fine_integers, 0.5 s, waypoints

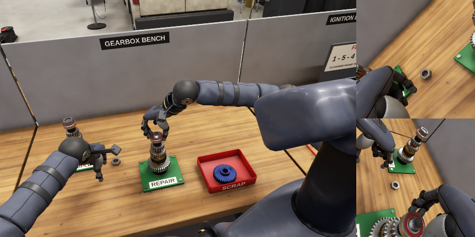R 550 106 1022, 0 0 -100, 77 64 0, 37, tips 11 22 124, 26 72 125, 6 75 125, -10 43 56, -22 42 51. L 556 305 935, 0 0 -100, -96 29 0, 38, tips 15 -10 125, 15 -83 126, 6 -44 74, -10 -40 66, -22 -39 60. Camera -63 255 1572, 75 -28 -61, -37 -93 -2
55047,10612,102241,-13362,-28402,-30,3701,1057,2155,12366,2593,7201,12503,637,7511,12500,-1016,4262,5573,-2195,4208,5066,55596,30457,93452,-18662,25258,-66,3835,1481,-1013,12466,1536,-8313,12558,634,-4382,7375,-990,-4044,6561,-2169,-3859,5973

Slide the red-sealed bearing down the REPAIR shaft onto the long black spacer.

55236,10548,101041,-21265,-23136,72,2162,2254,6255,10761,2186,5228,11966,560,5298,11738,-1029,4281,5554,-2159,4161,5103,55696,30452,93475,-18718,25283,-73,3908,1473,-1025,12467,1540,-8379,12558,635,-4386,7363,-997,-4056,6538,-2111,-3941,5898
